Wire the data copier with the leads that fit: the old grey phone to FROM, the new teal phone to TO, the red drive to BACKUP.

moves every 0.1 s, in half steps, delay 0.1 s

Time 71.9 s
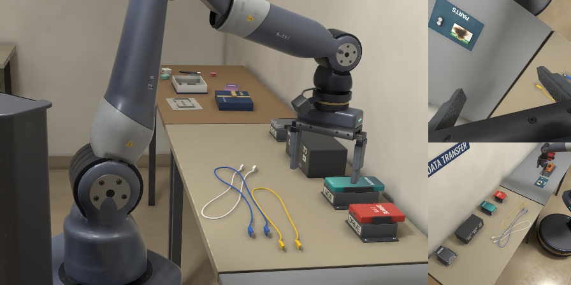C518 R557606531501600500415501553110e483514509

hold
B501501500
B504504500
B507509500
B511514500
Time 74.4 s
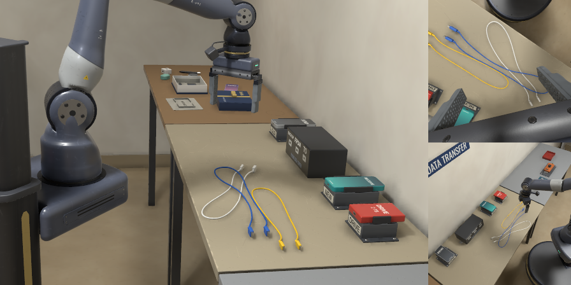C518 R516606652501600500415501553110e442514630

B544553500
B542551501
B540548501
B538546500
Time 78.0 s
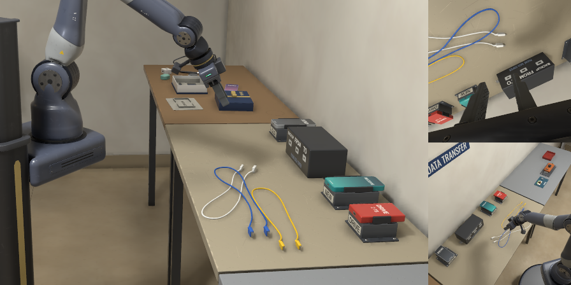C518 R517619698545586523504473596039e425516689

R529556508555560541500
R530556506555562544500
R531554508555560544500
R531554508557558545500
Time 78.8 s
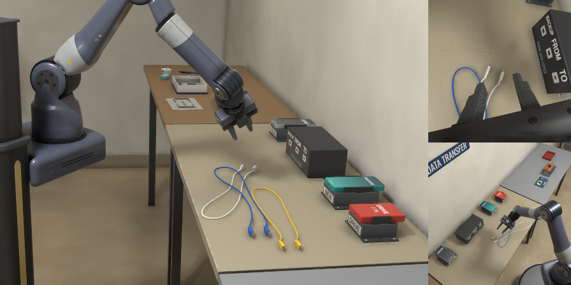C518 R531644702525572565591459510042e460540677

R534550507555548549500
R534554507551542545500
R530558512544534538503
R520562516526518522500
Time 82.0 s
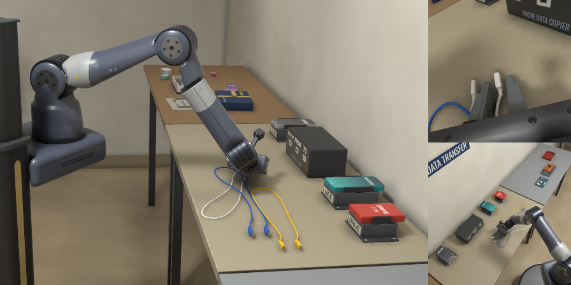C518 R541672710525550583596500471022e480573672

hold
R499502499500500500478
hold
R497502500
hold
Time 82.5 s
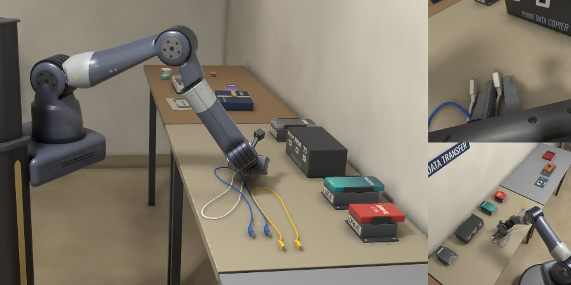C518 R541672710526550583596500470009e480573672

hold
hold
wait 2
R503462508
R510428515503502503500
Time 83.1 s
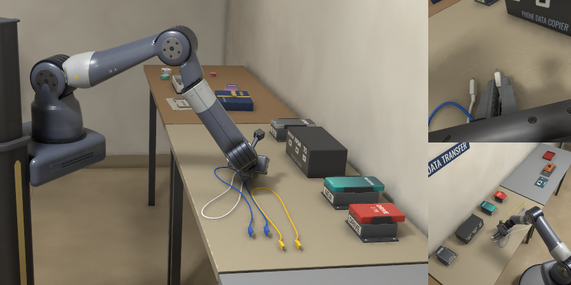C518 R541669710526550583596500470008e479571673

R518432519512518514500
R522456521526534527500
R525470523535542536500
R525476523539544540500
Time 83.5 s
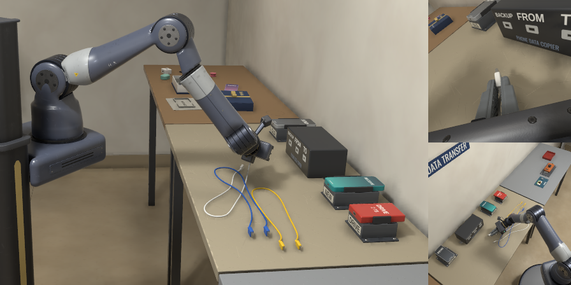C518 R546658715535541584585523453008e477565675

R525480523541544541500
R526480522542542543500
R528480523545540542500
R526480522545540542500
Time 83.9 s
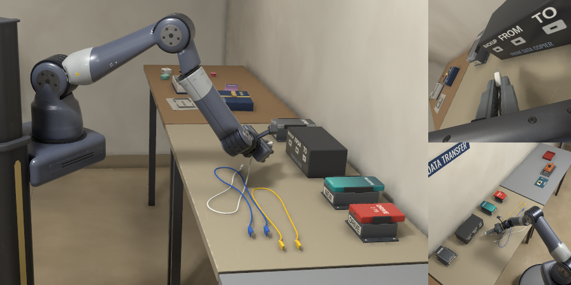C518 R552654720551528581554564445008e478566679

R525480523547538541500
R526478522548536540500
R526480522551534539500
R525480520551534539500
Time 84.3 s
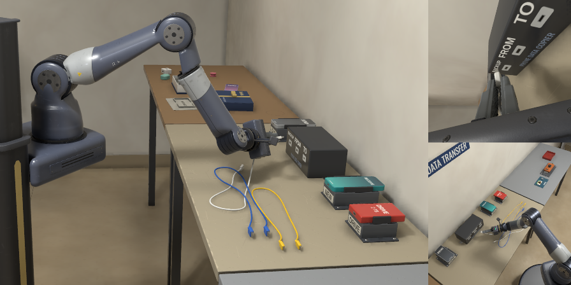C518 R558649725566517574516592465008e479566685

R523480522552532538500
R525480520552530535500
R514488511533518520500
R503496503510506507500
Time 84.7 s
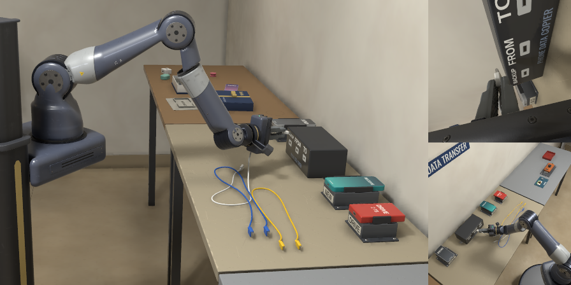C518 R563646729576510564489599497008e479565691

hold
hold
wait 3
R499522499
R500546494
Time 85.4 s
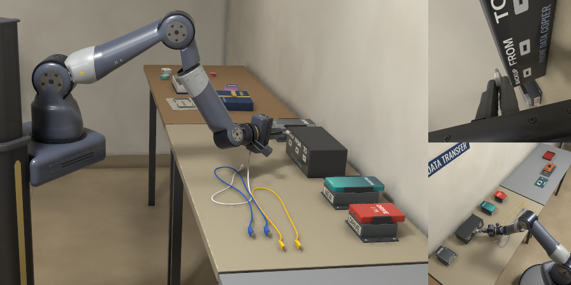C518 R563646729576511564488599498008e479567691

R500556492
R500552492
R504538496
R507520498
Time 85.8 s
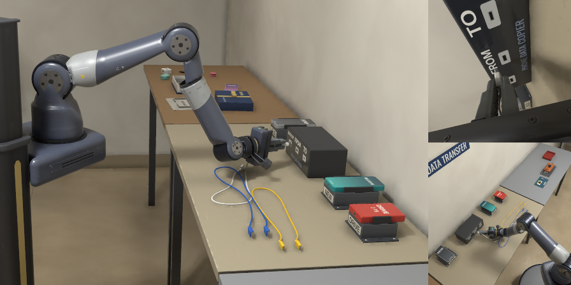C518 R563658727576511564488599498008e483577690

R504508501
R500502500
hold
hold
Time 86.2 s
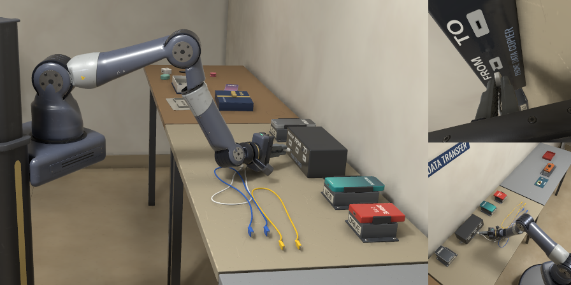C518 R565660727576511564488599498008e483578690

R497498500501500499500
hold
hold
R500498500
hold
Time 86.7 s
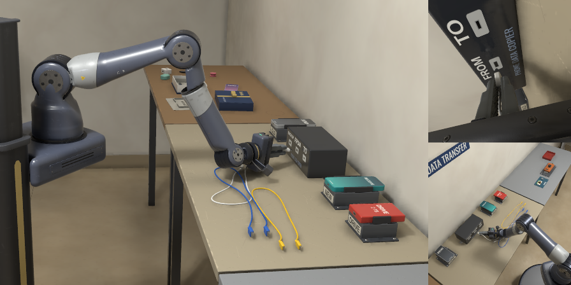C518 R565660727576510564488599498008e483578690

hold
hold
R503498500
R507498501
R510500501
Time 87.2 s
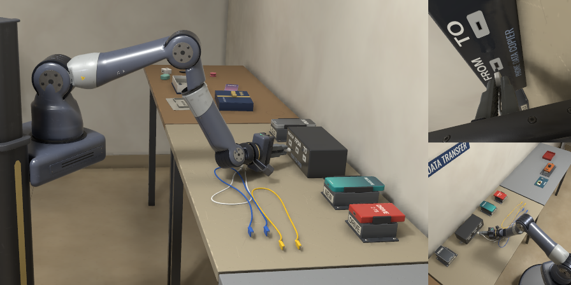C518 R566660727576510564489599498008e483579691

R510500501
R507500501
R504498504
R504498507
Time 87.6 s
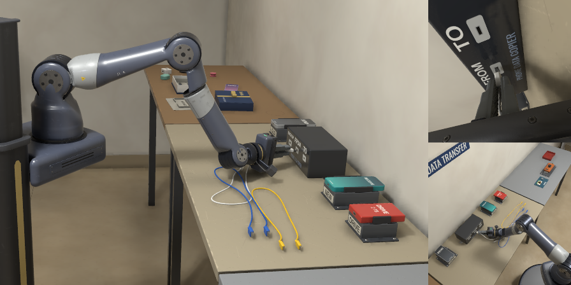C518 R568661728576510564488599498008e484580691

R504498507
R503498506
R506498503500502497500
R507500501500502494500
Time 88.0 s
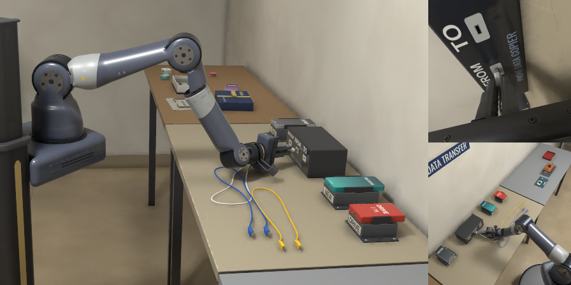C518 R569661729577510564489599498008e484581692

R508500500501500493500
R510500501
R513500501501502496500
R514500502501502496500
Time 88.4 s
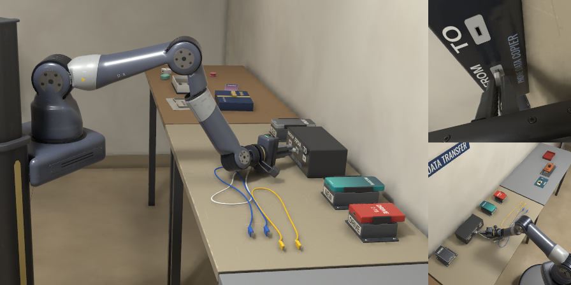C518 R569661729576506564493600499008e485583692

R517498502
R520498502
R523498502
R521498504
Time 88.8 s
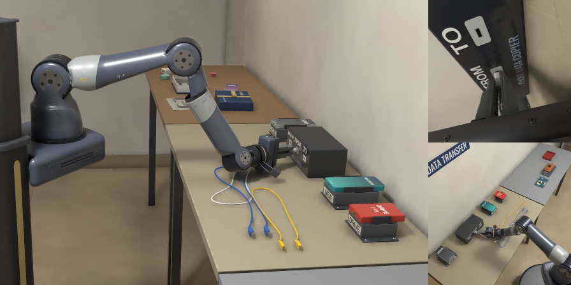C518 R571661729576506564493600499008e485584692

R519498504
hold
hold
R506498500
R494498497
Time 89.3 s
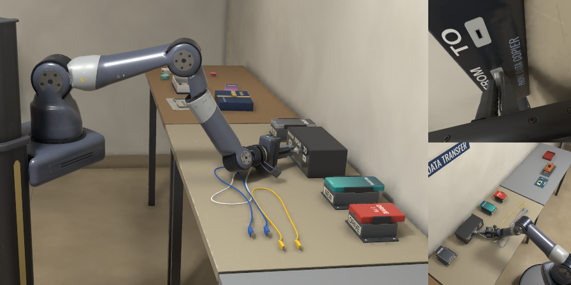C518 R571661729576506564493600498008e485584692

R491498497
R491498497
hold
hold
R494498497501500499512
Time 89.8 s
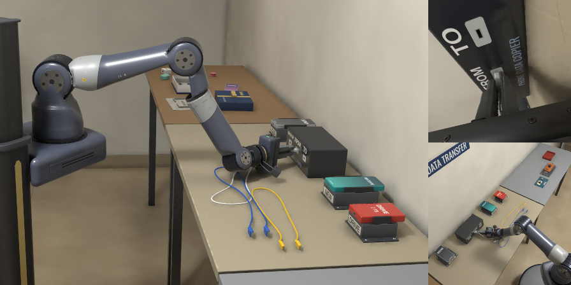C518 R571661729577506564494600498008e485583692

hold
hold
hold
hold
hold
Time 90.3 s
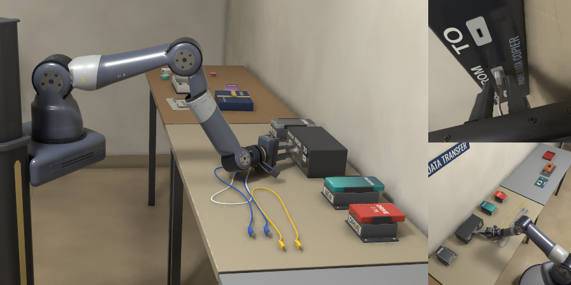C518 R570661729577505564494600498020e485584692

hold
R488494481501500499504
R476484461501500499508
R469448463
R467420477496498499504
R461430483478490491500
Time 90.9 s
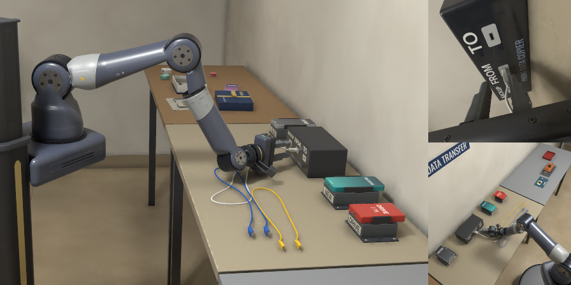C518 R565654723577505564495600499032e482573687

R453458480460482481500
R447488480441470472500
R443506479428460463505
R440518476427454458500
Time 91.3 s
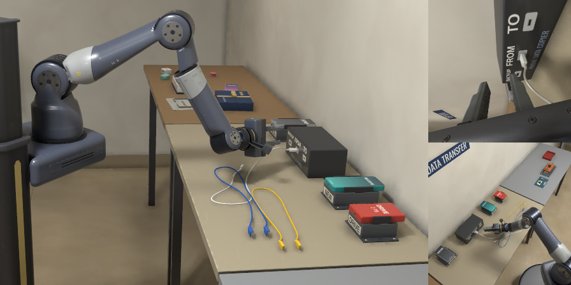C518 R555647718567518572514593465036e476561680

R440518476429452458503
R441518475431448457500
R446518476436446457500
R446518476438442455500
